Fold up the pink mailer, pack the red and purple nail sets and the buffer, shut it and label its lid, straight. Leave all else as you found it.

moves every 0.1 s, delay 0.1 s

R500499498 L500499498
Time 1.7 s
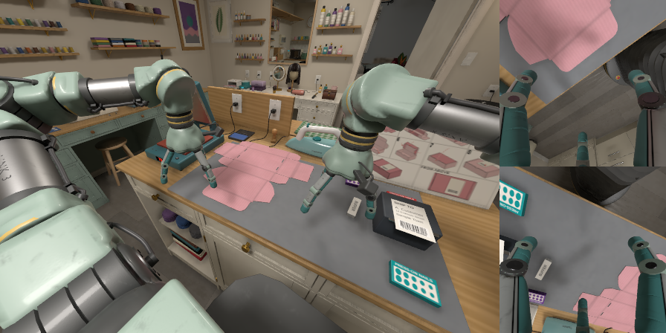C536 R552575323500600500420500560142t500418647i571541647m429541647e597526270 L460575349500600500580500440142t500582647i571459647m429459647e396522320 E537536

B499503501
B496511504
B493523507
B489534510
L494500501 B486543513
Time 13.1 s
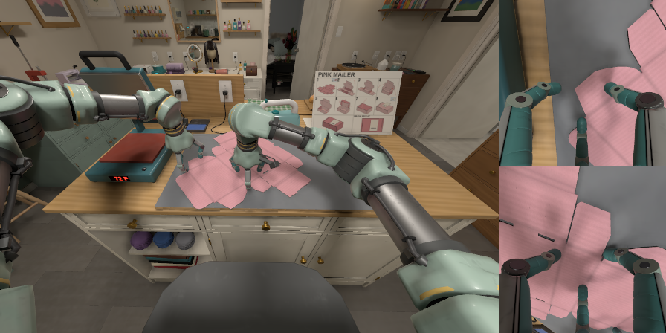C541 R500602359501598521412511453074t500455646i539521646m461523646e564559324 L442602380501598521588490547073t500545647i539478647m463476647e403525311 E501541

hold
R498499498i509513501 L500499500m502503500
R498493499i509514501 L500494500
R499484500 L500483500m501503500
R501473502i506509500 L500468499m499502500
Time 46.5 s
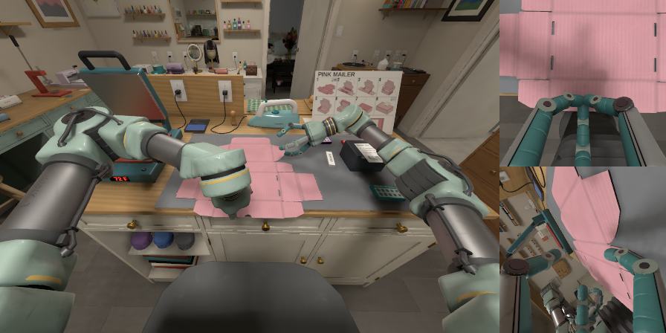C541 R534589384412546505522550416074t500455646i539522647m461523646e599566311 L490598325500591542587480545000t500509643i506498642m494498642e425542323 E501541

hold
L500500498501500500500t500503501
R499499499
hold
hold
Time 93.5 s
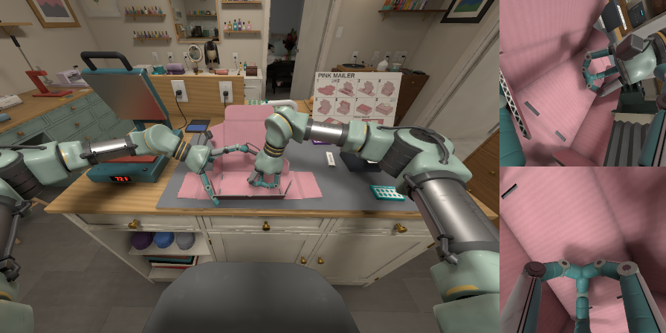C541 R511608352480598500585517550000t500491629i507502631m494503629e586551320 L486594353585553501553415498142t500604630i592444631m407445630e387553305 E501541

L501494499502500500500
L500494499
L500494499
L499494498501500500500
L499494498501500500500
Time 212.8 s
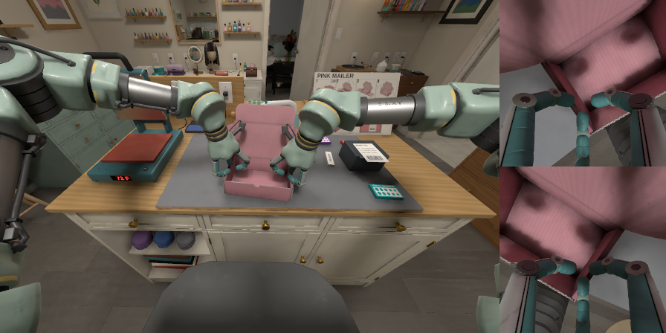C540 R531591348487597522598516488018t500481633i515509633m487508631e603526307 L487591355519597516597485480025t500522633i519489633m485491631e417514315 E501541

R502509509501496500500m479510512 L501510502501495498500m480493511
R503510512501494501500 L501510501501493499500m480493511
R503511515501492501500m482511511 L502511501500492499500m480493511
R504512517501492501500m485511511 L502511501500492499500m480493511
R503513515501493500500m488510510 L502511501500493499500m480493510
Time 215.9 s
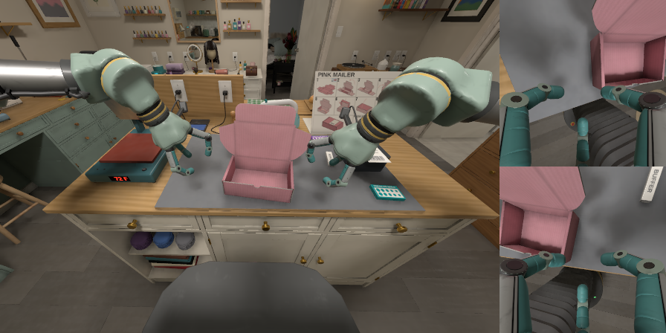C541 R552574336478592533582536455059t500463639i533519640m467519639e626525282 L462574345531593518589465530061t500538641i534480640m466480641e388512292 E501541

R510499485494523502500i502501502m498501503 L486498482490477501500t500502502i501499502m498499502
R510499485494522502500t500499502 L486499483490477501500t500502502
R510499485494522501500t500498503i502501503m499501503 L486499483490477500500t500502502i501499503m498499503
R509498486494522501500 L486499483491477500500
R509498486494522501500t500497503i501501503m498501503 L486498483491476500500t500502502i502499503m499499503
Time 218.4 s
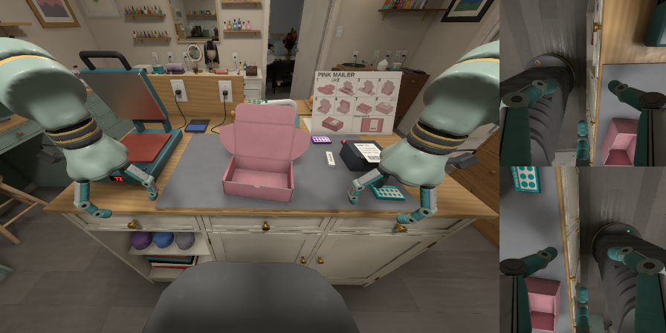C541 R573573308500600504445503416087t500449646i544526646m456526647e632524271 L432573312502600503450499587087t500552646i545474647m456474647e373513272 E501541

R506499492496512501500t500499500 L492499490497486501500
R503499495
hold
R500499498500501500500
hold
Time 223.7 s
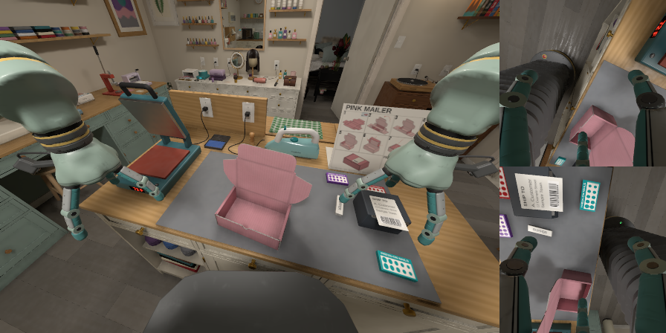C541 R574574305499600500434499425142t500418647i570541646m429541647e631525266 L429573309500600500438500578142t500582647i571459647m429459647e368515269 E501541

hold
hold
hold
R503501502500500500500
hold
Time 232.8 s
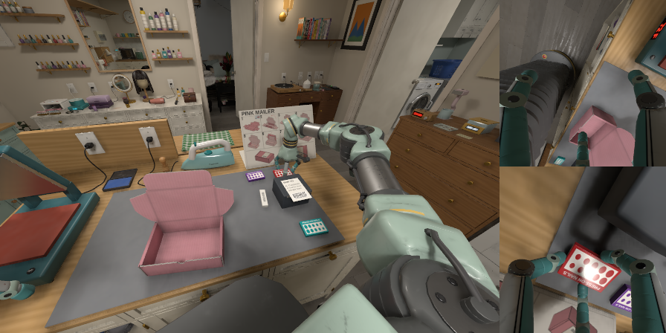C537 R545626409500600500403500475060t500463646i534519646m467519646e575554346 L399575260500600500406500535142t500582647i571459647m429459647e369516196 E470537

R491442477500496500500
R489450460500493500500
R488464445500491500500
R488477433500490500500
R488484428500489500500
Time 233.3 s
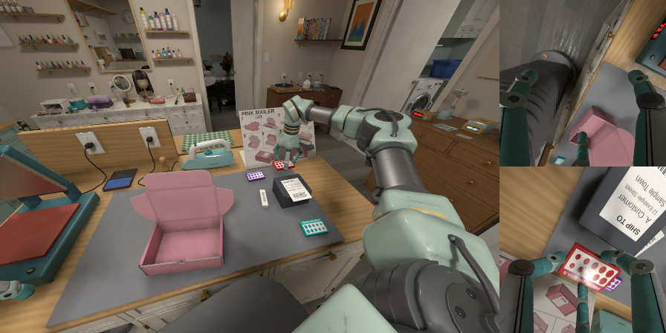C537 R542606399500600500405500469060t500463646i534519646m467519646e584543342 L399575260500600500406500535142t500582647i571459647m429459647e369516196 E470537

R487487426499489500500
R487488426499488500500i488496497m511496497
R486489426499488500500
R486490426499489500500
R481492427499491500500e507496495
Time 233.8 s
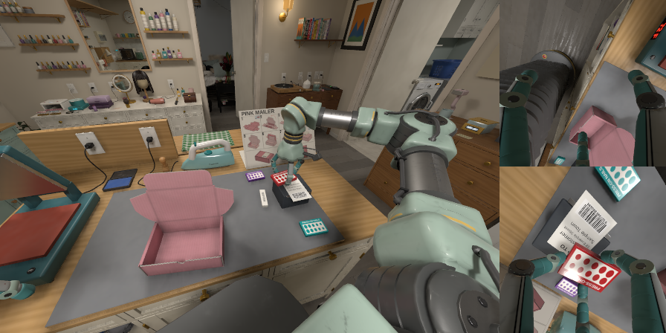C537 R536601370500600501411500454060t500463646i534520646m467519646e597542334 L399575260500600500406500535142t500582647i571459647m429459647e369516196 E470537

R476496429499493500500
R467502433
R460507438499500500500
R454511442499502500500
R452513444499504500500
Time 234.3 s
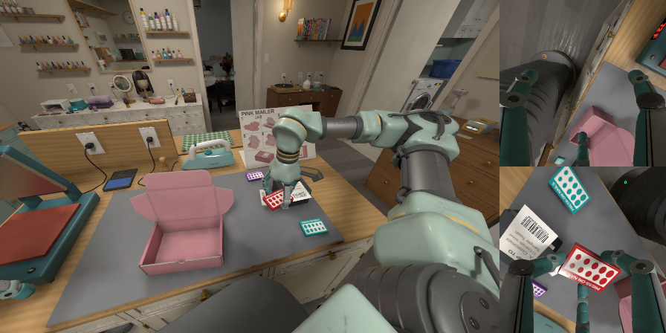C537 R525600343500600501415501447060t500464646i534520646m467519646e595541336 L399575261500600500406500535142t500582647i571459647m429459647e369516197 E470537

R450514445499504501500t500505499m512497497e438502529
R449513448499504501500e429503527
R443511456e421503524
R438508467e416502518
R432504482500498501500e419502512
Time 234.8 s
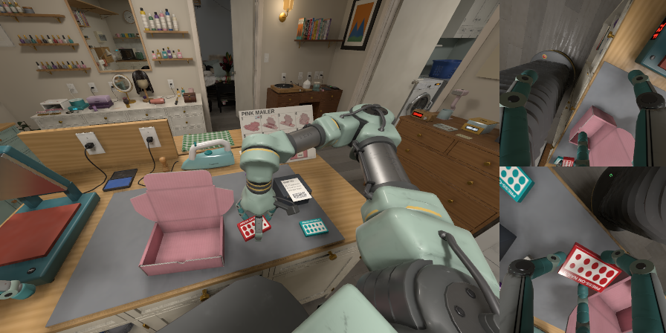C537 R505606322500600500413501451060t500464646i534520646m467520646e569541347 L399575261500600500406500535142t500582647i571459647m429459647e369516197 E470537

R429501495500496501500e424500505
R427499504500494501500
R427498508500493501500
R428497509500493501500
R431499509500493501500
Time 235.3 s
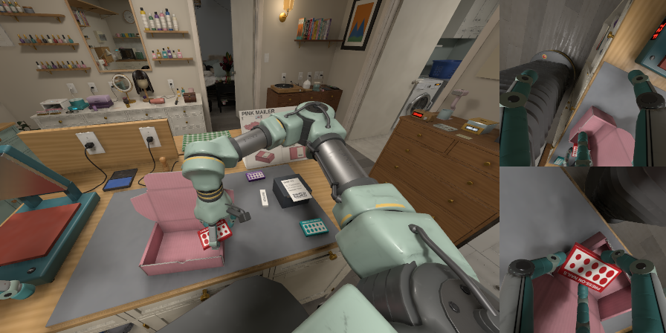C537 R476607320500600500415500447060t500464646i534520646m467520646e539541350 L399575260500600500406500535142t500582647i571459647m429459647e370516197 E470537

R443511507500495501500
R459524505500496500500
R478538503
R491544502i487495496
R499541501
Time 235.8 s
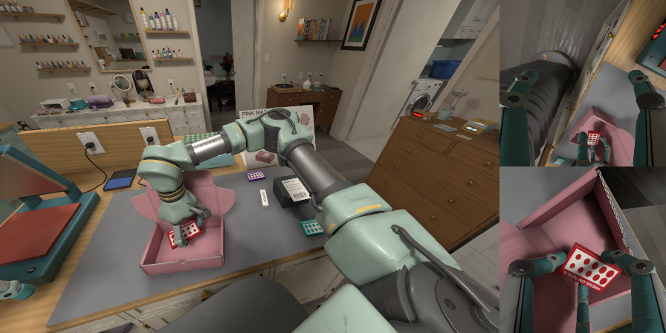C537 R454613323501600499420500441060t500464646i534520646m467520646e520544347 L400575260500600500406500535142t500582647i571459647m429459647e370516197 E470537

R501535500
R501526499t500504499i488496497
R501519499
R502511499
Rt500503499i490497498m509497498
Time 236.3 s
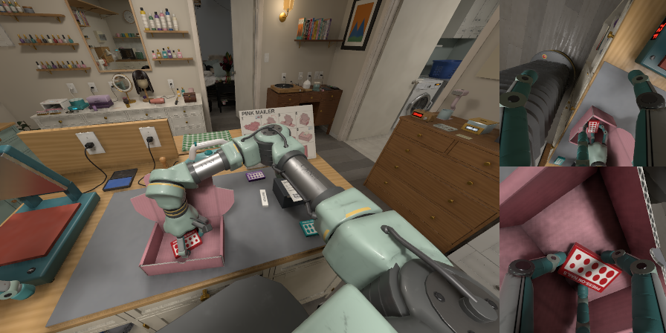C537 R453627323501600500420500440060t500464646i534520646m467520646e518554347 L400575260500600500406500535142t500582647i571459647m429459647e370516196 E470537

Rt500501500i497499500m503499500
Rt500499500i501500500m499500500
Rt500498500i502501500m498501500
Rt500497500i503502500m497502500
Rt500497500
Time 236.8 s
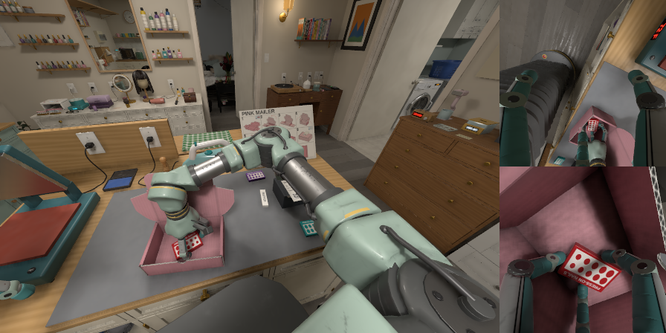C537 R453629323500600500420500440064t500462646i536520646m465520646e518555347 L400575260500600500406500535142t500582647i571459647m429459647e370516197 E470537

Rt500497500
Rt500497500
hold
hold
Rm499500500
hold
Rt500499500
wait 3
R501499500
hold
R502499501
hold
hold
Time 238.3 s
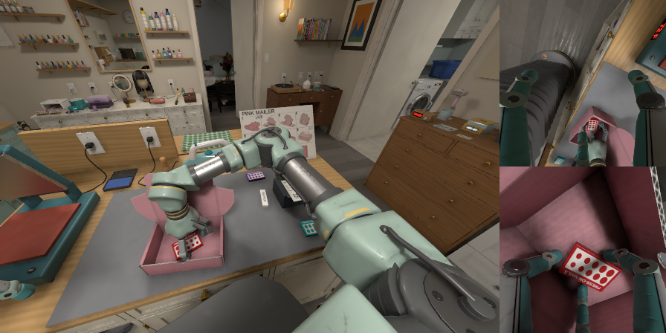C537 R453629323500600500420500440071t500457646i538522646m462521646e518555347 L400575260500600500406500535142t500582647i571459647m429459647e370516197 E470537

hold
hold
R501491499
R501480499
R501462500
R504447499
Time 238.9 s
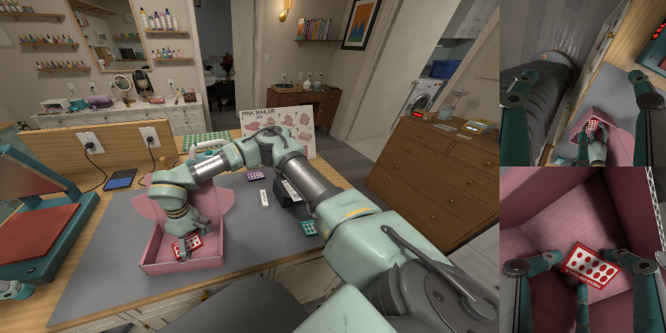C537 R454627323500600500420500440071t500457646i538522646m462521646e518554347 L400575260500600500406500535142t500582647i571459647m429459647e370516196 E470537

R516442498500501500500
R531447497500502500500
R549461496500503500500
R562475495500504500500
R571485494500504500500
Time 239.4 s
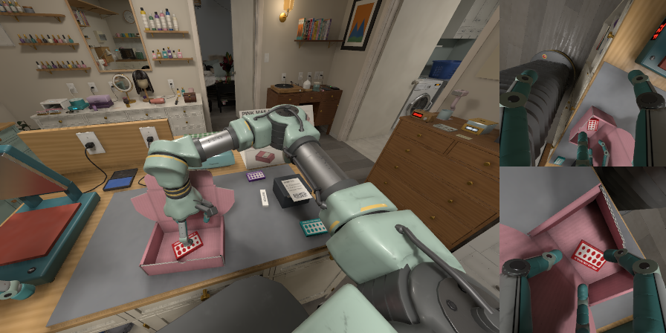C537 R461607323500600500419500442071t500457646i538522646m462521646e527541348 L400575260501600500406500535142t500582647i571459647m429459647e370516197 E470537

R574489494500504500500t500499500m499501500e566493504
R574490494500504500500
R574490496500504500500t500498500i501501500
R570489507500502499500m499501500
R566488520500499499500t500498500i502501500m498501500
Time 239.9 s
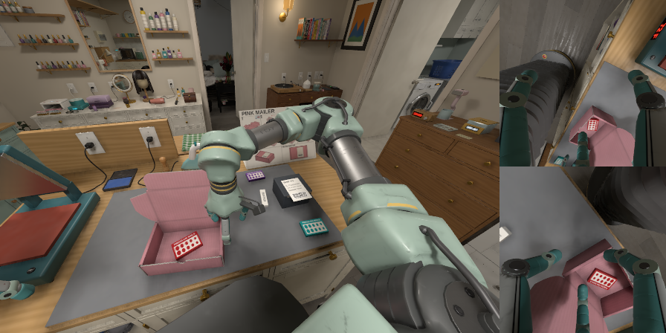C537 R489602320499600500415500447072t500456646i538522646m462522646e553538349 L399575260501600500406500535142t500582647i571459647m429459647e370516196 E470537

R555488538499495499500
R545488551499491500500t500498500i503501500m498501500
R537489560499490500500m498501500
R532490564500491500500t500498500i502501500m498501500
R526494567501496499500e521497490
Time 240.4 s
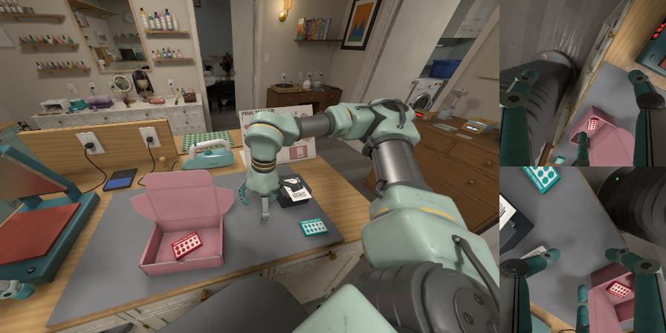C537 R511598335499600499419499441077t500453646i541523646m460523646e581537342 L399575261500600500406500535142t500582647i571459647m429459647e369516197 E470537

R520499569501501499500t500498500i502501500m498501500e508498496
R512505570501508499500e494500503
R507511571501514500500t500498500
R502514571501517500500
R501516571501519500500i501501500m498501500
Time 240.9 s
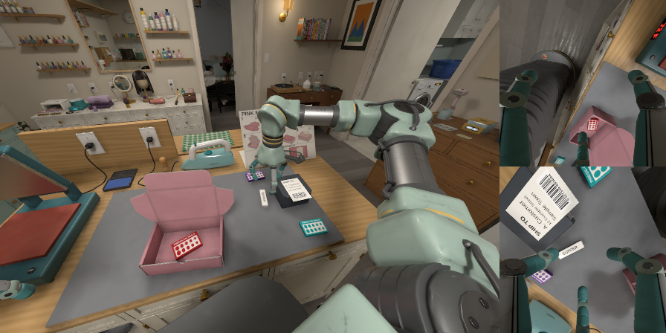C537 R518598363500600499417499444082t500451646i542524646m458524646e585538341 L399575261500600500406500535142t500582647i571459647m429459647e369516197 E470537

R500516571501520499500
R500516571501520499500t500498500i502501500
R499516571502520500500t500498500
R498518568502519500500t500498500i502501500m499501500
R489526555501512500500t500499500
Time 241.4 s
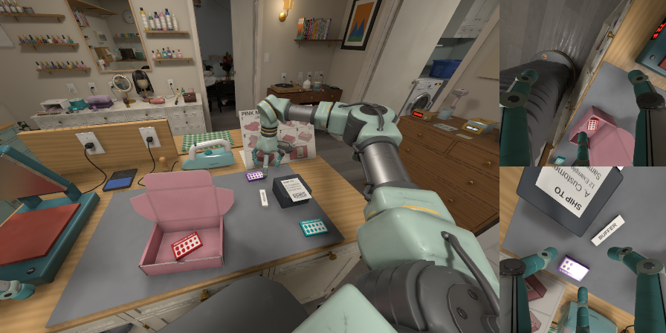C537 R519605393500600499405500468085t500449646i544525646m456525646e572541346 L399575260500600500406500535142t500582647i571459647m429459647e369516196 E470537

R481534539501503500500t500499500m499501500
R477534520501497500500t500500501
R479528506501494500500
R486517499501495500500
hold
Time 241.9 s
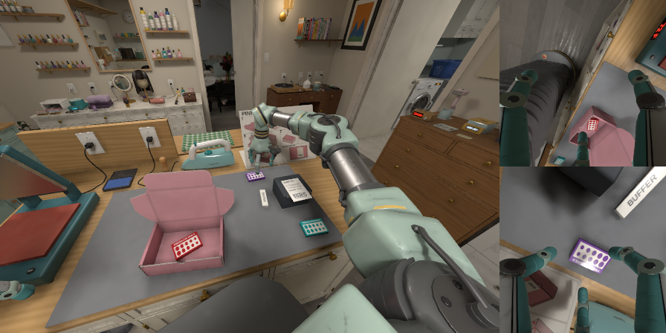C537 R513617408500600499403500474088t500448647i545526646m455526646e553550350 L399575260500600500406500535142t500582647i571459647m429459647e370516196 E470537

hold
hold
hold
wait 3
R500498497
hold
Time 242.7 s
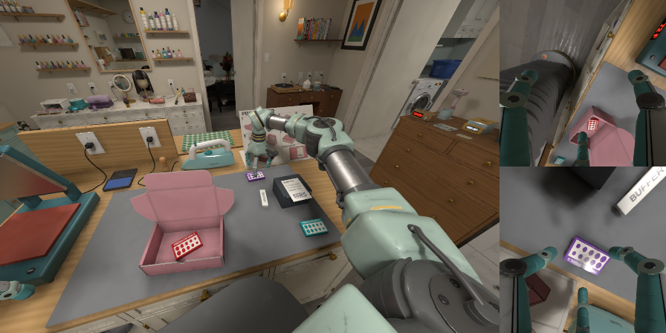C537 R511619408500600500404500472087t500448647i545526646m455526646e552551351 L399575260500600500406500535142t500582647i571459647m429459647e370516196 E470537

hold
hold
R500505498
R500511498
R499519498
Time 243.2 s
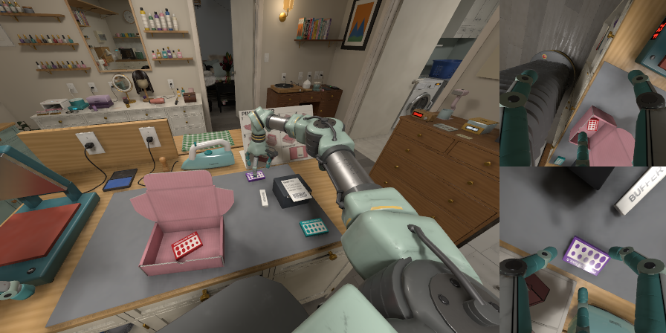C537 R511620408500600500404500472087t500448647i545526646m455526646e552551351 L399575260500600500406500535142t500582647i571459647m429459647e370516196 E470537

R499523498
R500523498
R500519498
R501512498
hold
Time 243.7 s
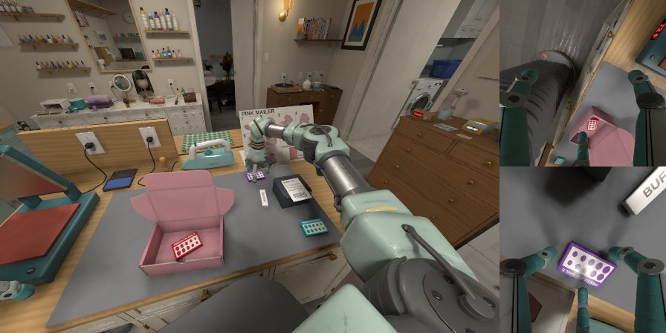C537 R511629408500600500404500472087t500448647i545526646m455526646e551556351 L399575260500600500406500535142t500582647i571459647m429459647e370516196 E470537

hold
R501499499t500504500i496498500m504498500
Rt500512500i489494500m511494500
hold
Rt500512499i490494500m510494500
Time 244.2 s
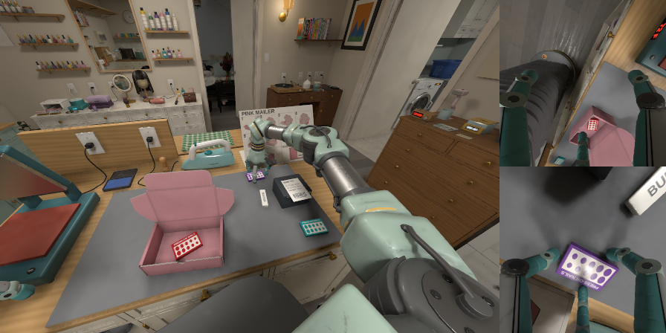C537 R511630408500600500404500472074t500456647i539523646m461523646e551557351 L399575260500600500406500535142t500582647i571459647m429459647e370516196 E470537

Rt500512500i490494500m510494500
Rt500501500i499499500m501499500
Rt500502499i494497499m506497499
Rt500505498i490495497m510495497
Rt500507498i488495497m512494497
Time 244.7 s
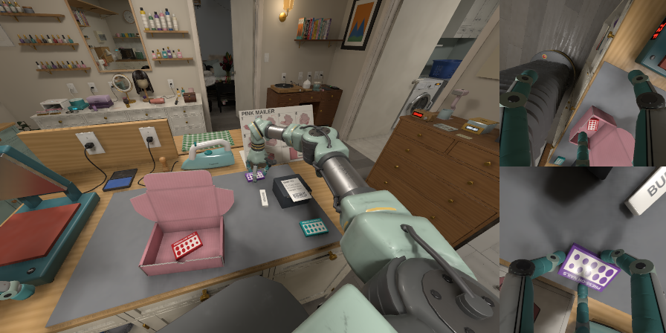C537 R511630408500600500404500472062t500462647i534519647m466519647e551557351 L399575260500600500406500535142t500582647i571459647m429459647e370516196 E470537

hold
Rm511495497
hold
hold
Rm511496497
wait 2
R500492498
R500484497
R496472492
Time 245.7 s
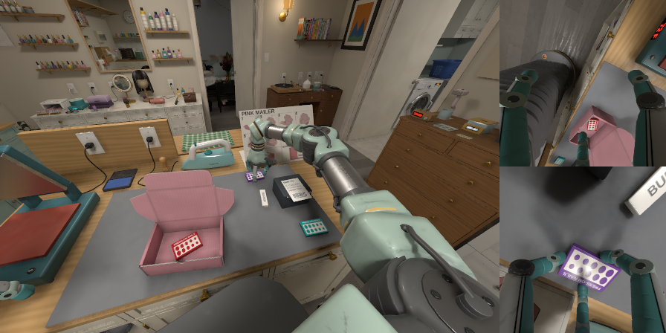C537 R511630408500600500404500472060t500463646i534519646m467519646e551557351 L399575260500600500406500535142t500582647i571459647m429459647e370516196 E470537

R493463484500501500500
R490454473i488497497
R492451462500500500500
R500456450500496500500
R511466441500492500500
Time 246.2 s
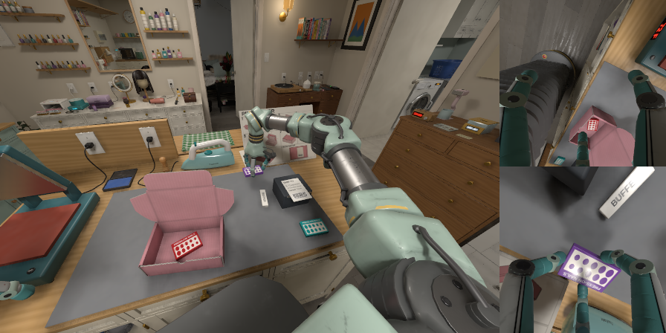C537 R508615401500600500404500472060t500463646i533519646m466519646e557548350 L399575260500600500406500535142t500582647i571459647m429459647e370516196 E470537

R520476435500489500500m512497497
R525482432500487500500
R527485432499486500500e550491482
R528486431499486500500e546492481
R527487431499486500500
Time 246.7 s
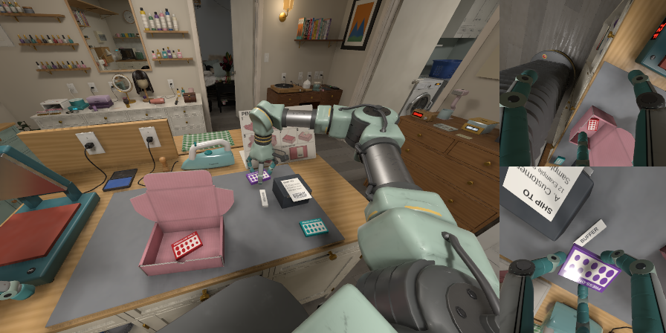C537 R514605376500600501409500459060t500464646i533520646m466520646e577541344 L399575260500600500406500535142t500582647i571459647m429459647e369516196 E470537

R525488431499487500500
R515492430499489500500
R502496430499491500500
R485503432499495500500
R470507436499499500500
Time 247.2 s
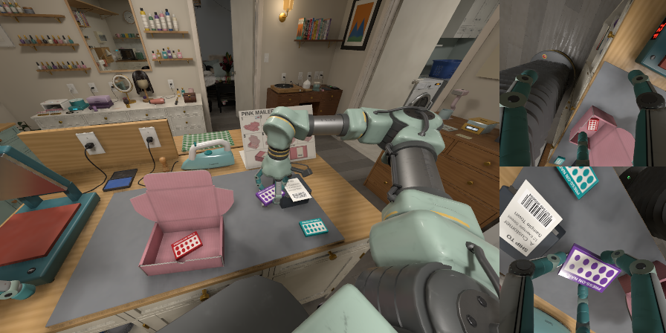C537 R521601349500600501417500444060t500464646i534520646m466520646e591540338 L399575261500600500406500535142t500582647i571459647m429459647e369516197 E470537

R461511440499502500500e451499522
R456512443499503500500
R451511449t500504499i487496497m513496497
R445509457
R438505473
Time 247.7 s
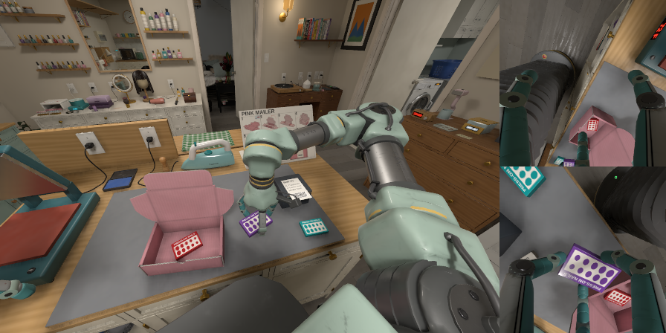C537 R507605325500600501417501445060t500464646i533520646m466520646e573540346 L399575261500600500406500535142t500582647i571459647m429459647e369516197 E470537

R432503487499499501500
R429500499499498501500
R428499504500497501500m513497497
R429498507500497501500
R430499508500497501500e438497491
